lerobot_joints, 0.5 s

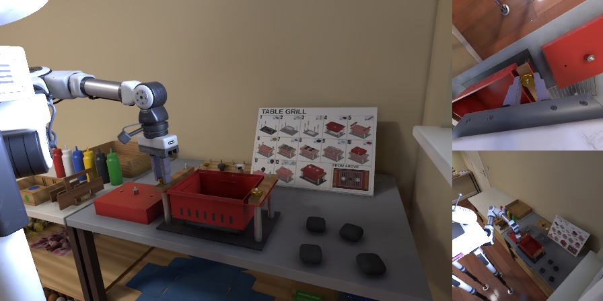R joints -53 107 82 141 74 82 -75, 522 -104 148, 2 0 -100, 24 97 1, 26. Torso joints 623. Base. Camera -59 -578 423, 87 41 -28, 41 -91 -6
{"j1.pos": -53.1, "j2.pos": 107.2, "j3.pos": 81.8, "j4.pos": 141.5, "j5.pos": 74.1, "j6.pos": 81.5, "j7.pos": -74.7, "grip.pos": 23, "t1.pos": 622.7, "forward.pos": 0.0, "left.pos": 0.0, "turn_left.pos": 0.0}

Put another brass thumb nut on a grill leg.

{"j1.pos": -52.3, "j2.pos": 102.8, "j3.pos": 81.0, "j4.pos": 141.6, "j5.pos": 76.3, "j6.pos": 85.5, "j7.pos": -42.4, "grip.pos": 0, "t1.pos": 623.3, "forward.pos": 0.0, "left.pos": 0.0, "turn_left.pos": 0.0}
